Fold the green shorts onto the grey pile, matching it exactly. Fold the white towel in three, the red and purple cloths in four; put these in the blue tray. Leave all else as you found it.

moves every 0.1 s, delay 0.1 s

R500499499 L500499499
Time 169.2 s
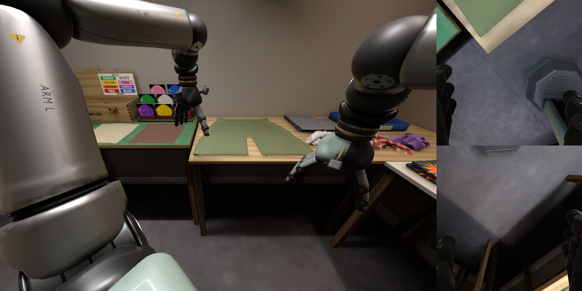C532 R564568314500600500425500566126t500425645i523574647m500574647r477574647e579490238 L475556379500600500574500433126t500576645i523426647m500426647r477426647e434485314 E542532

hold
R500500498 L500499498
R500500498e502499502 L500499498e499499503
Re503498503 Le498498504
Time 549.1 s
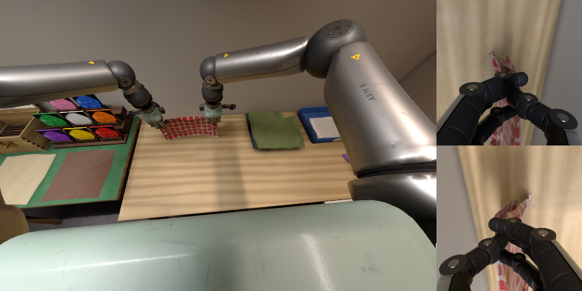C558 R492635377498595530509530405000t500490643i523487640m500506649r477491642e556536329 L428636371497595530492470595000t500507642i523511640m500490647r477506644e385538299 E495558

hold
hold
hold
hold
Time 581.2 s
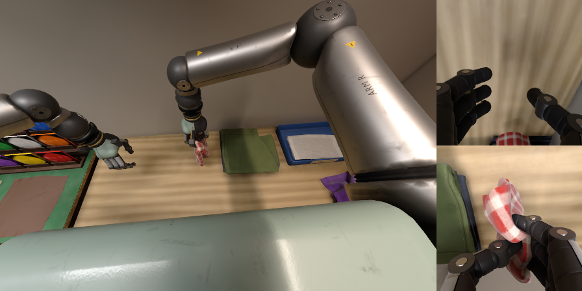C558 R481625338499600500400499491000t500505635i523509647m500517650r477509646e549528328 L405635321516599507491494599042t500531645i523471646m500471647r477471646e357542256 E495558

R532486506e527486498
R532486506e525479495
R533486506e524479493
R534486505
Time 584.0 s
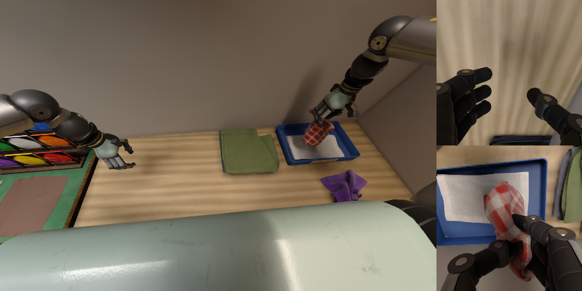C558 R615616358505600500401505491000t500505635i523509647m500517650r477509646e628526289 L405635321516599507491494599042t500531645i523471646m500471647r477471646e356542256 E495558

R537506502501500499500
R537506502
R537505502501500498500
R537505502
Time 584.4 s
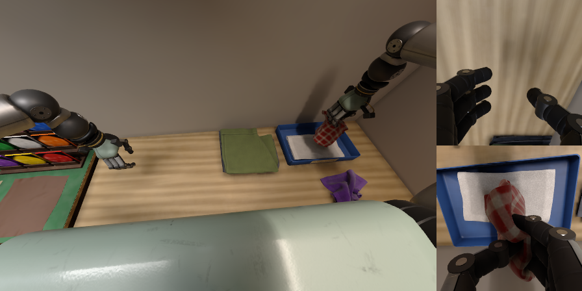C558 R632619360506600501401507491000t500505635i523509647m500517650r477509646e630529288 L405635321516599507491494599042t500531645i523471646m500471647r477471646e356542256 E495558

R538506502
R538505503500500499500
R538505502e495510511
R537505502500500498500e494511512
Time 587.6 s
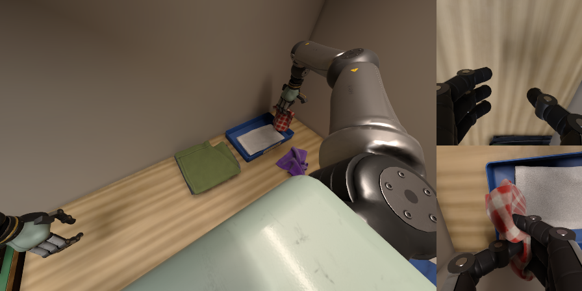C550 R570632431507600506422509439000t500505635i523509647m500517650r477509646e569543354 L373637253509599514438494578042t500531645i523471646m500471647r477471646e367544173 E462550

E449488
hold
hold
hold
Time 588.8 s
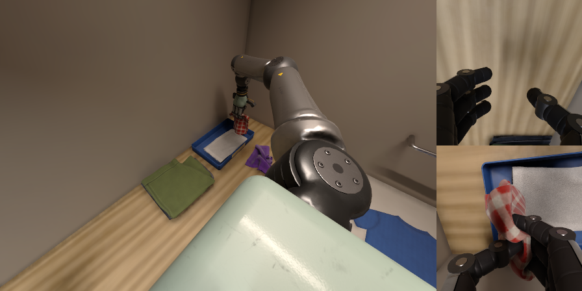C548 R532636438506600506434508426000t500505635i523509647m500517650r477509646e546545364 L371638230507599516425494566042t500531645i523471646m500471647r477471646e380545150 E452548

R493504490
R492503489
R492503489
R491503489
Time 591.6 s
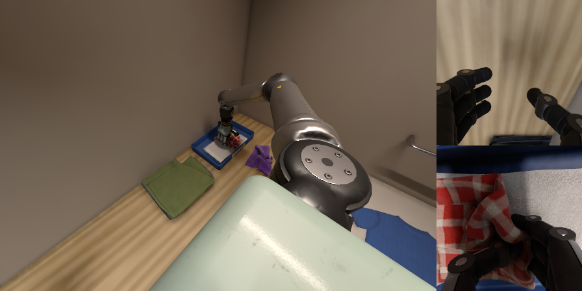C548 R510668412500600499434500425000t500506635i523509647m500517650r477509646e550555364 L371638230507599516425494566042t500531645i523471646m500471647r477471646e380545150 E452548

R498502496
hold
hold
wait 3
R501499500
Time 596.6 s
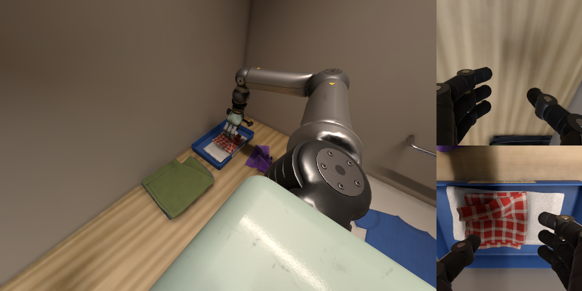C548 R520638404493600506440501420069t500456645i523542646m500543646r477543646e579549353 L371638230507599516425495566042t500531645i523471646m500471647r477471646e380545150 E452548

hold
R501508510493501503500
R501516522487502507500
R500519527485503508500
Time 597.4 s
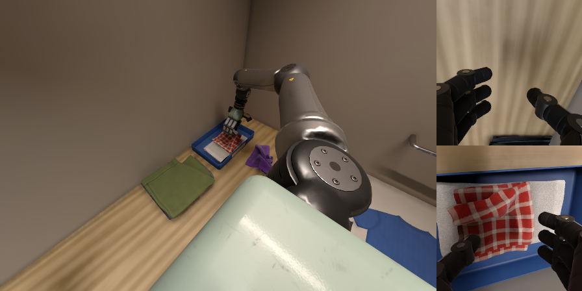C548 R520649417479595477438469428069t500456645i523542646m500543646r477543646e550551364 L371638230507599516425494566042t500531645i523471646m500471647r477471646e380545150 E452548

R501510511494502504500
R498511508497501502500
R498515502
R501518498
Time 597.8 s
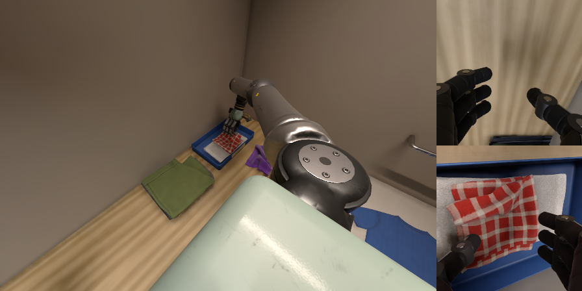C548 R520655420476593471438463431069t500456645i523542646m500543646r477543646e535562364 L371638230507599516425495566042t500531645i523471646m500471647r477471646e380545150 E452548

R503517498
R503511497
R504506495
R505503494
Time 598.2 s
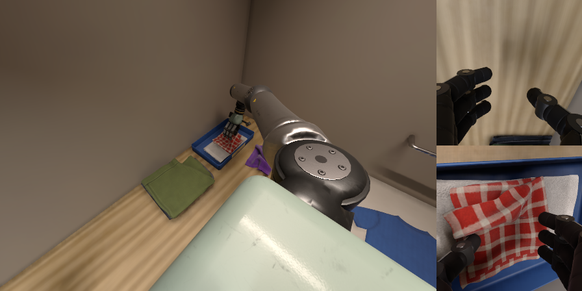C548 R521661419475593472438463431069t500456645i523542646m500543646r477543646e536565364 L371638230507599516425494566042t500531645i523471646m500471647r477471646e380545150 E452548

R506503494e504503499
R506503494
R506502494
R506502493
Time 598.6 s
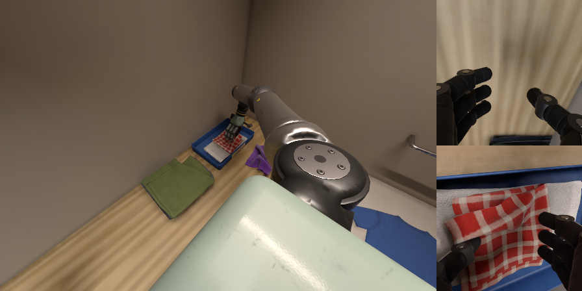C548 R523662417475593472438463431069t500456645i523542646m500543646r477543646e539565364 L371638230507599516425494566042t500531645i523471646m500471647r477471646e380545150 E452548

R506501493
R505501493
R506500494
R506501494
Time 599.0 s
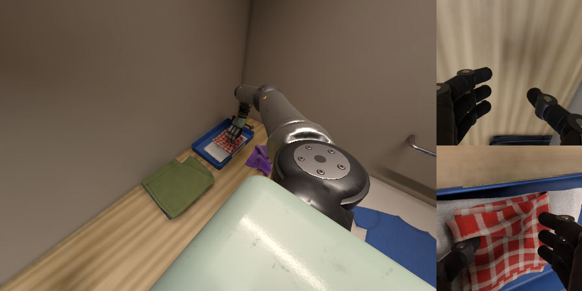C548 R525663415475593472438463431069t500456645i523542646m500543646r477543646e543564364 L371638230507599516425494566042t500531645i523471646m500471647r477471646e380545150 E452548

R506501494
R505500494
R505500493
R506500493
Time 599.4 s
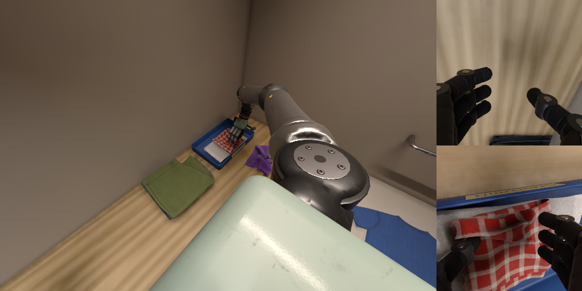C548 R527664413475593472438463431069t500456645i523542646m500543646r477543646e548563363 L371638230507599516425494566042t500531645i523471646m500471647r477471646e380545150 E452548

R507500493
R506500493
R506499493
R506499493
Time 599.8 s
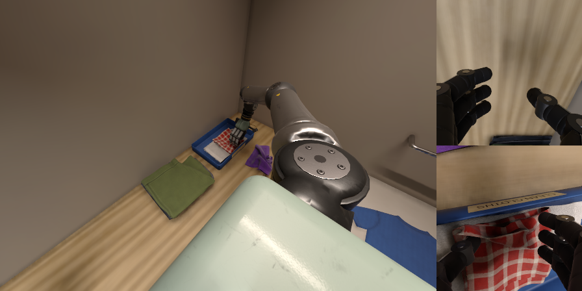C548 R530664411476593472438463431069t500456645i523542646m500543646r477543646e553562362 L371638230507599516425494566042t500531645i523471646m500471647r477471646e380545150 E452548

R505498494
R504494495
R502488497
R501486498
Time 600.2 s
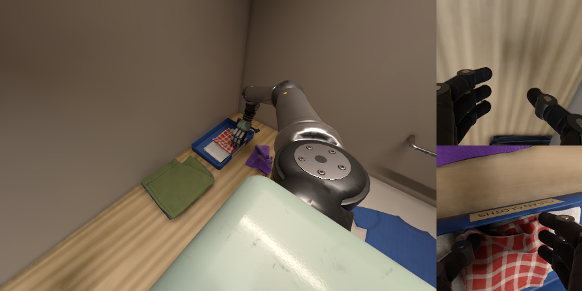C548 R532662410475593472438463431069t500456645i523542646m500543646r477543646e558560362 L371638230507599516425494566042t500531645i523471646m500471647r477471646e380545150 E452548

R501486498
R501486498
R501485497501500500500
R499479494506499496500
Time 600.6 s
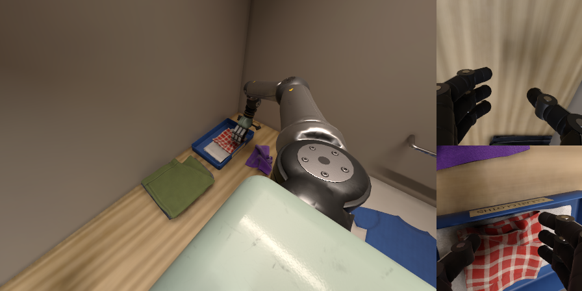C548 R532656409475593473438463430069t500456645i523542646m500543646r477543646e561557361 L371638230507599516425495566042t500531645i523471646m500471647r477471646e380545150 E452548

R498473491511497492500
R497470490514496491500
R497471490515496491500
R496472490515497491500
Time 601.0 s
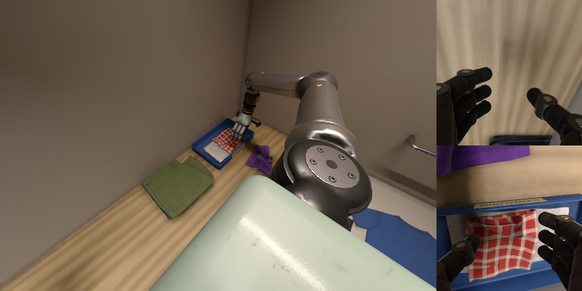C548 R531645406489599491439486422069t500456645i523542646m500543646r477543646e578551354 L371638230507599516425494566042t500531645i523471646m500471647r477471646e379545150 E452548

R496474491513497492500
R498484495507498495500
R500495498502499499500
hold
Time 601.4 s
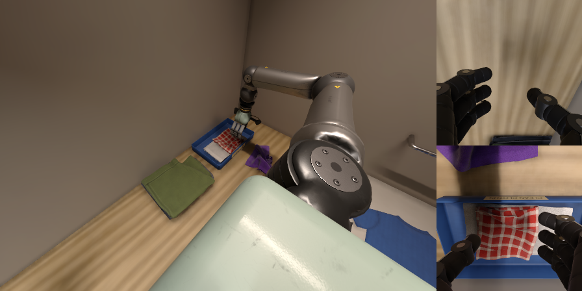C548 R531638405496600504440500420069t500456645i523542646m500543646r477543646e583551351 L371638230507599516425495566042t500531645i523471646m500471647r477471646e380545150 E452548

R501500499500500500500
hold
hold
hold
R500500499499500501500
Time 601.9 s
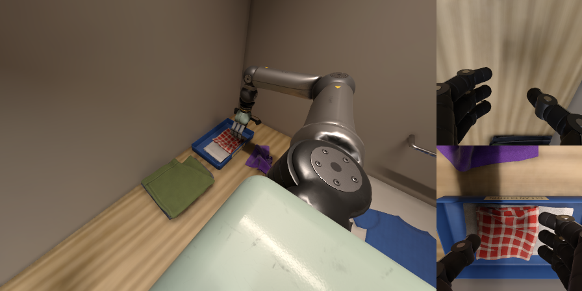C548 R531638405496600503440500420069t500456645i523542646m500543646r477543646e583551351 L371638230507599516425494566042t500531645i523471646m500471647r477471646e380545150 E452548

R501507501494501504500
R503515504488503507500
R504520505486504509500
R503520506485504509500e471501516
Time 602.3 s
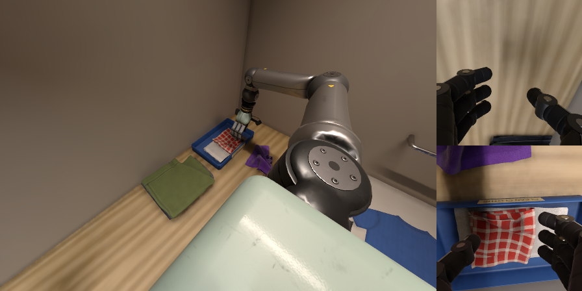C548 R531644406487599489438483423069t500456645i523542646m500543646r477543646e578551354 L371638230507599516425494566042t500531645i523471646m500471647r477471646e380545150 E452548

R504519505485503509500
R503517505488503509500
R502516502493502505500
R500514500
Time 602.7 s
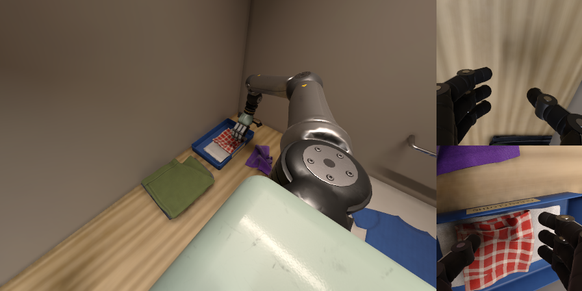C548 R532652407475593472438463431069t500456645i523542646m500543646r477543646e564554360 L371638230507599516425495566042t500531645i523471646m500471647r477471646e380545150 E452548

R501513498
R501513498
R500513499
R500513499
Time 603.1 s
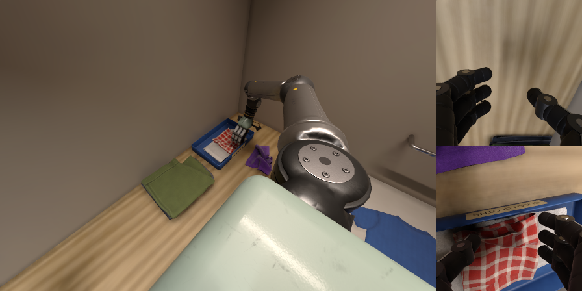C548 R532658408475593472438463431069t500456645i523542646m500543646r477543646e562557361 L371638230507599516425494566042t500531645i523471646m500471647r477471646e380545150 E452548

R500510500500500500500
R499507501
R498506500
R498505500
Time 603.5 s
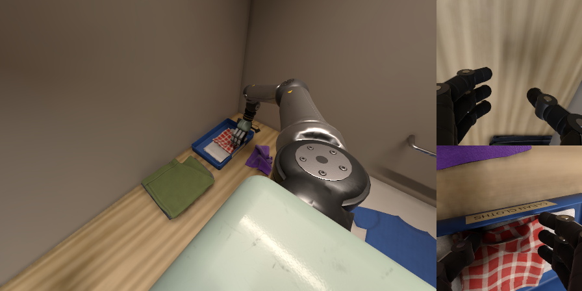C548 R531663408475593472438463431069t500456645i523542646m500543646r477543646e559560361 L371638230507599516425494566042t500531645i523471646m500471647r477471646e380545150 E452548

R497503502
R495501504501500499500
R494501504502500499500
R493501504
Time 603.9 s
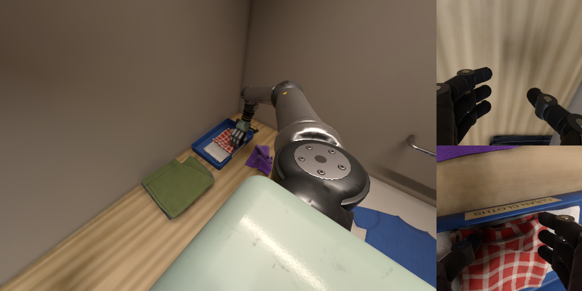C548 R529664410476593473438464430069t500456645i523542646m500543646r477543646e556561362 L371638230507599516425494566042t500531645i523471646m500471647r477471646e380545150 E452548

R494500504501500499500
R494500505502500499500
R493500505502500499500
R494500505502500498500
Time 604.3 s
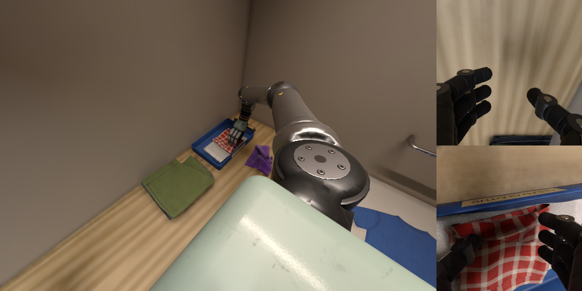C548 R526665412477594475438466430069t500456645i523542646m500543646r477543646e552562363 L371638230507599516425494566042t500531645i523471646m500471647r477471646e380545150 E452548

R493500506502500498500
R492499506502500498500
R493499506503500498500
R493500506503500498500
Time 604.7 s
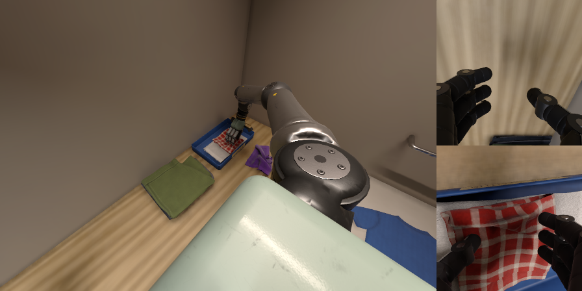C548 R523665415481596478437470429069t500456645i523542646m500543646r477543646e548562363 L371638230507599516425495566042t500531645i523471646m500471647r477471646e380545150 E452548

R493500505502500498500
R493500505502500498500
R492499506502500498500
R493499506503500498500
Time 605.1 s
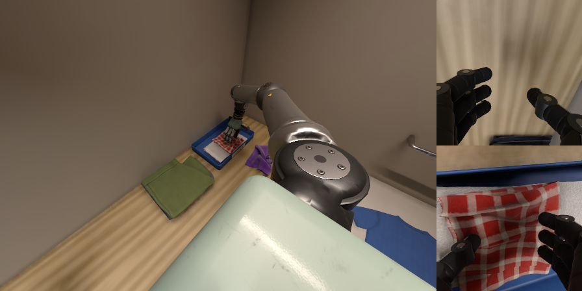C548 R520666419483597481436474428069t500456645i523542646m500543646r477543646e543563364 L371638230507599516425494566042t500531645i523471646m500471647r477471646e380545150 E452548

R493500505
R494500506502500499500
R493500506503500498500
R492500505503500498500
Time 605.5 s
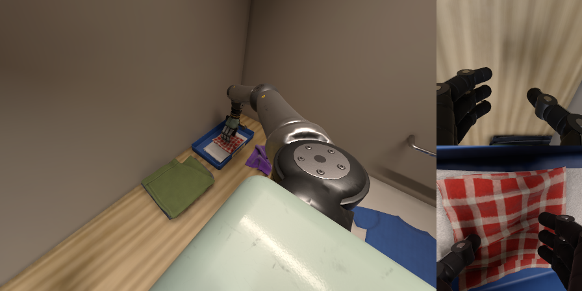C548 R517666422486598484435479427069t500456645i523542646m500543646r477543646e539564364 L371638230507599516425494566042t500531645i523471646m500471647r477471646e380545150 E452548

R492500505502500498500
R493499506502500498500
R493499506503500498500
R493500505502500498500e486502499
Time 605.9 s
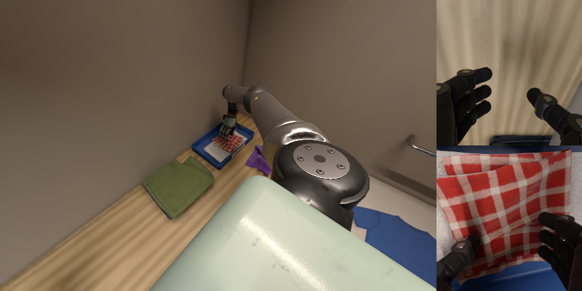C548 R514666425489599487435483426069t500456645i523542646m500543646r477543646e533566364 L371638230507599516425495566042t500531645i523471646m500471647r477471646e380545150 E452548

R494500505502500499500e484506498
R495498505502500499500e484507497
R496498504t500499500e484507497
R494498505501500499500
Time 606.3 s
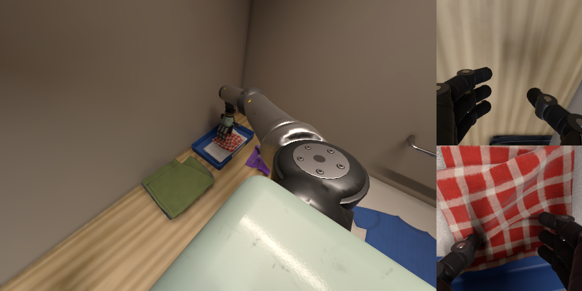C548 R511667428490599489434485426069t500456645i523542646m500543646r477543646e527568363 L371638230507599516425494566042t500531645i523471646m500471647r477471646e380545150 E452548

R495498505502500499500
R495497504502500499500
R496491502502500499500
R498485500502500498500
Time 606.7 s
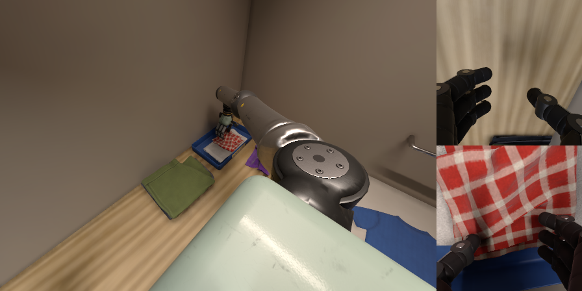C548 R509665430492599491434488426070t500455645i523542646m500543646r477543646e523569362 L371638230507599516425495566042t500531645i523471646m500471647r477471646e380545150 E452548

R499481499
R501483497501500499500
R507485490501500499500
R513485484502499499500
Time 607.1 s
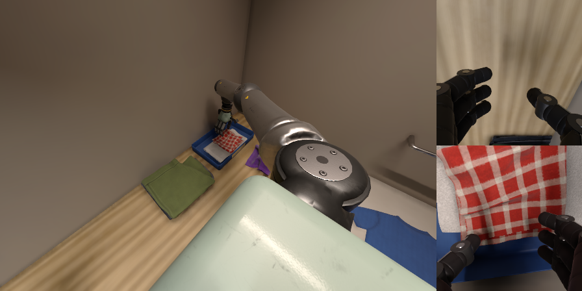C548 R510659429494600493434491426070t500455645i523542646m500543646r477543646e530561364 L371638230507599516425495566042t500531645i523471646m500471647r477471646e380545150 E452548

R516482481503498500500e559483502
R517479479503497500500
R517479478502497499500
R516481477502498499500
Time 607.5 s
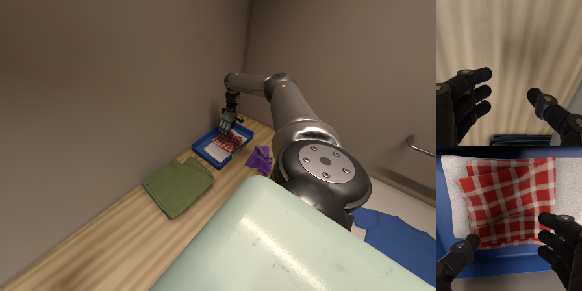C548 R516651422495600498436495423070t500455645i523542646m500543646r477543646e554554363 L371639230507599516425494566042t500531645i523471646m500471647r477471646e379545150 E452548

R516481478502498500500
R518480478502498500500
R518480478502498500500
R518480478502497500500
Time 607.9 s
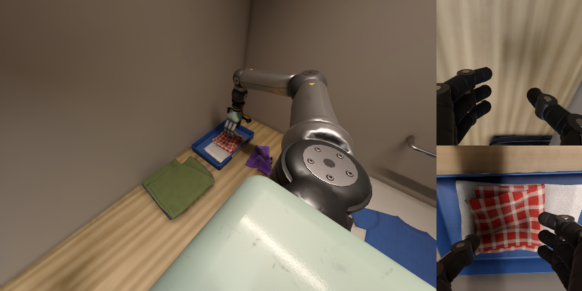C548 R524642413496600502439499421070t500455645i523542646m500543646r477543646e572551357 L371639230507599516425495566042t500531645i523471646m500471647r477471646e380545150 E452548

R514484483
hold
R501499497500500499500
hold
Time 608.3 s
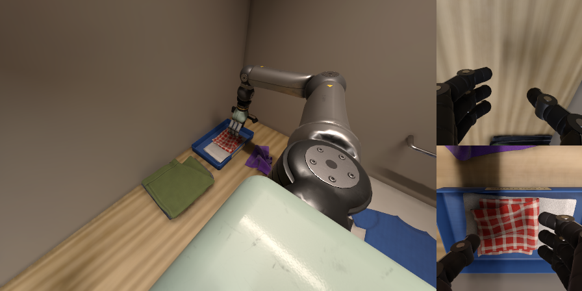C548 R527638409496600504440500420070t500455645i523542646m500543646r477543646e578551354 L371639230507599516425494566042t500531645i523471646m500471647r477471646e379545151 E452548

hold
R495497490501493500500t500504500i500496500m500496500r500496500 L507498512501498501500t500503500i500497500m500497500r500497500
R489494480501485500500t500507500i500495500m500493500r500493500 L513496526501495502500
R486494477501482500500t500510500m500490500r500490500 L516496532501494502500
